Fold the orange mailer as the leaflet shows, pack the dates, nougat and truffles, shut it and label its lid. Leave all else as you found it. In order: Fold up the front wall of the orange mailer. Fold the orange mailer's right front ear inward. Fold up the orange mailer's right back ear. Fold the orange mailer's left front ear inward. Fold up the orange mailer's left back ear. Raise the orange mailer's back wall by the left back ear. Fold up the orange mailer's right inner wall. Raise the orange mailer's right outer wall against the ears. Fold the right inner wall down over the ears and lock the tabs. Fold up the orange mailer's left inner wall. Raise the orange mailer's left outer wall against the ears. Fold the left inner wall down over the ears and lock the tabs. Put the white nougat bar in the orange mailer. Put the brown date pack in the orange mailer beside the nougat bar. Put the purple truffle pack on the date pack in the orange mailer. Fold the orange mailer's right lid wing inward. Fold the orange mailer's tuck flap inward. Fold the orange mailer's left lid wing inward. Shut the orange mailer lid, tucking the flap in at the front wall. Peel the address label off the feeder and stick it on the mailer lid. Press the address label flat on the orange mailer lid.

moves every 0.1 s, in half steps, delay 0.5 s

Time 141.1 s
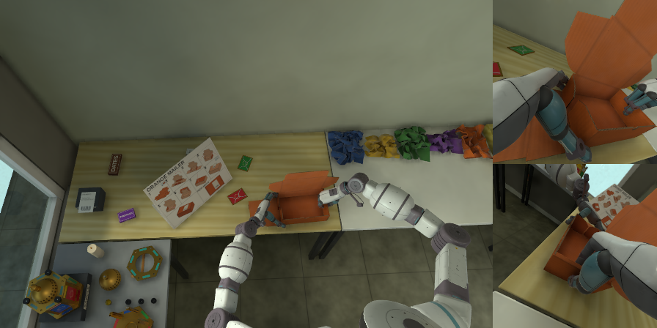C562 R596930424494600502400494494000t522541652i526564652m509556574e707862356 L540933418586550512512502401119t520528642i529354641m506355646e470893277

Rt501519494i502489495
Rt501514497i501494498
Rt500510497i500497499
Rt500508498i500499500
Rt500507498i500501500
Rt500506499i500502500
Rt500505499i500502500m500500505
Rt500505499m500499507
Rt500504499i499502501
Rm500499509
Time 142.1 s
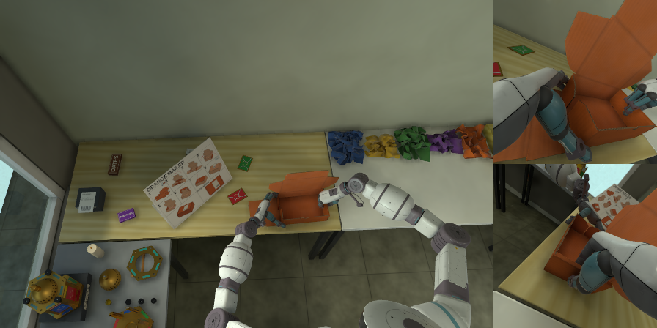C562 R596930424494600502400494494001t522539653i525565653m509556574e707863356 L540934418586550512512502401119t520528642i530354641m506355646e470893277

hold
Rm500499510
hold
Rm500500511 Lm500506501
hold
Rt500503499
Ri500501500
